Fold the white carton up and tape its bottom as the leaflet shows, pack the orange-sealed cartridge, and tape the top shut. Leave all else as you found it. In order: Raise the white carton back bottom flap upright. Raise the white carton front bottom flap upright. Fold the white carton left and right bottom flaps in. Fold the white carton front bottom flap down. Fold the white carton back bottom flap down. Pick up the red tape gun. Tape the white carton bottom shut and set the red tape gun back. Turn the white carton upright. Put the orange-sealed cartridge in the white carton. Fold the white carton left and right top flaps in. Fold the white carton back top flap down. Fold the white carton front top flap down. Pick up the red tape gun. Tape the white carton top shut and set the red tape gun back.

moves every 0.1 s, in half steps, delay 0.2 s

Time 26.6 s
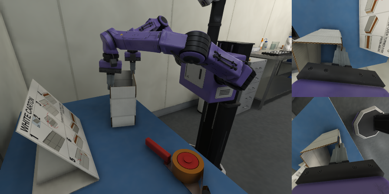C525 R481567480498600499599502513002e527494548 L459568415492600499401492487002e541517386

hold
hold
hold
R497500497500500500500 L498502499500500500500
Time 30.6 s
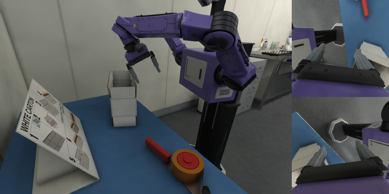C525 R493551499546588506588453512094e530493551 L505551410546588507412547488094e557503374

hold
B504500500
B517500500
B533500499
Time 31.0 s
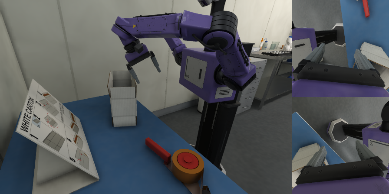C525 R493550498546588506588453512094e529493551 L505550410546588507413547488094e557503374

B544500497
B545500496
B537500496
B522500497
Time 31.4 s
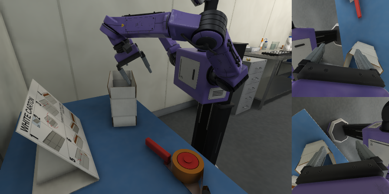C525 R477551493547588506587453512094e514493546 L489551405547588507413547488094e542503370

hold
hold
hold
hold
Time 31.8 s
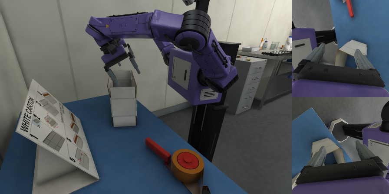C525 R473550493546588506588453512094e509493545 L484550405547588506412547489094e536503369

hold
hold
hold
hold
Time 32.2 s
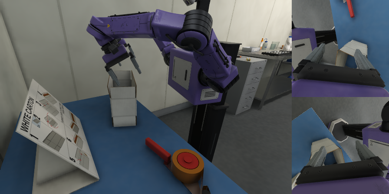C525 R472551492547588506587453512094e509493545 L484551404547588507413547488094e536503368

hold
hold
R497518495500498500500 L499518504500498500500
R495536489 L501536512
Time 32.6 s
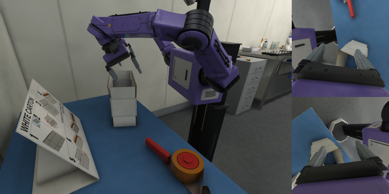C525 R472551492546588506588453512094e509493545 L484551404547588507413547488094e536503368

R495554479500496500500 L502554522500496500500
R494558468500496500500 L497558530500496500500
R498546459500496500500 L495546538500496500500
R505530453 L495530545
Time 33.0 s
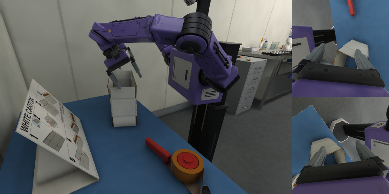C525 R472558489546588507587453514094e505495543 L484558407547588507413547486094e534506367

R507522455 L495522547
R509526454 L495524547
R508534459 L492532543e477520514
R507540463 L493538539
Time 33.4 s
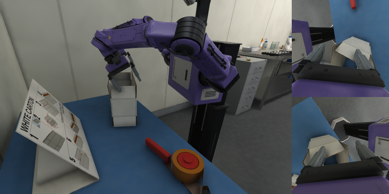C525 R472564481546589508587454514094e502496538 L483564416546588507413547485094e531507370

R505544472 L495544528
R505544480 L497544519
R504542491 L499544511
R501538498 L501540504
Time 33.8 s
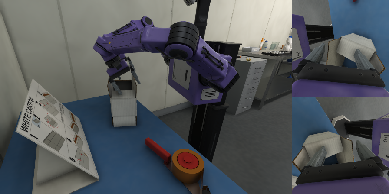C525 R473570476546589508587454514094e499497534 L482570420546588507413547484094e528511372

R501522504 L502524500
R500506506 L501506496
R497490513e503504518 L501492487
R493480522 L503480479
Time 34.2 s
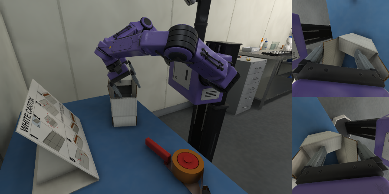C525 R474573476545589507588454514094e498498534 L483573420545589508413546484094e527512371

R493484531 L505484470
R497496530 L507496469
R499510519 L505510478
R497516511 L499516488
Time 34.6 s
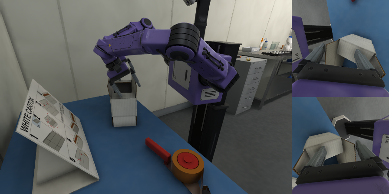C525 R473571480546589507587454515094e499499538 L483571417546589508413546486094e529511369

R493518506 L494518493
R489516505502500500495 L490516494498500499495
R484516504 L486518493
R482518503503500497484 L484518494499500496489
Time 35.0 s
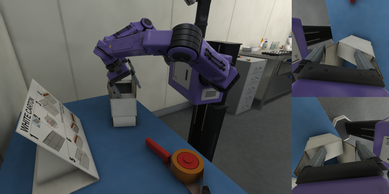C525 R472572481545589506588455516093e498499539 L483572416545589509412546486088e529512368

R482518503 L483520492
R482520501503502497489 L484520494499498496488
R482520501 L482522494
R482524501502502500488 L482524492498500499487
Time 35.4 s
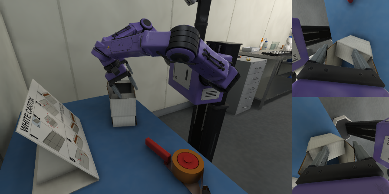C525 R470573480546588507587453516066e497500537 L481573415546588509413547486067e527513370

R482524501502500501500 L480526493
R480522501502500501488 L482524494497500503488e491516498
R482520501 L482522494
R482520501502500500489 L482520494498500500488
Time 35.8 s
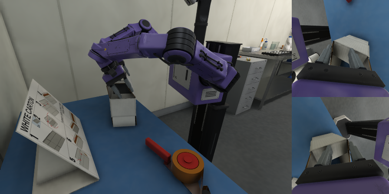C525 R467574480546588507587453515043e495501535 L478575415546588509413547486043e525515371

R482522501 L482522494
R482518501502500500489 L482520494500500498489
R486518502 L486518495
R490514501502500500494 L491514496500500500494
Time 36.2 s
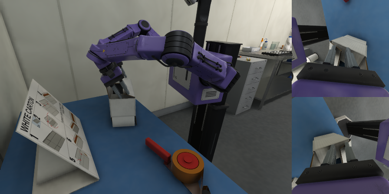C525 R465576480546588507587453515020e494502534 L476576414546588508413547486020e524516372

hold
hold
hold
R499506502501500498504 L497508497500500498505
R500500502 L500500498
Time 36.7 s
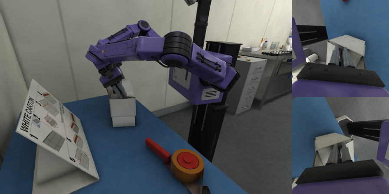C525 R464576480546589507587454515014e494503533 L475576414546589508413546486013e524517372

R503486503 L501490498
R509472504 L506478499
R518454506 L508472500
R528440503500500502500 L510474499
